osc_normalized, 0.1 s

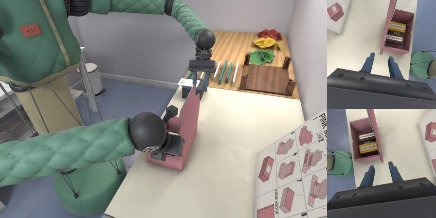R 847 -60 203, -9 53 -84, 96 26 6, 40. L 750 302 202, 20 -51 -84, -96 -26 -7, 39. Base. Camera 1113 -410 699, -50 62 -61, 80 59 -6

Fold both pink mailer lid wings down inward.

[-0.004, 0.013, -0.020, 0.000, 0.000, 0.000, 0.35, 0.005, -0.011, -0.018, 0.000, 0.000, 0.000, 0.35, 0.000, 0.000, 0.000]
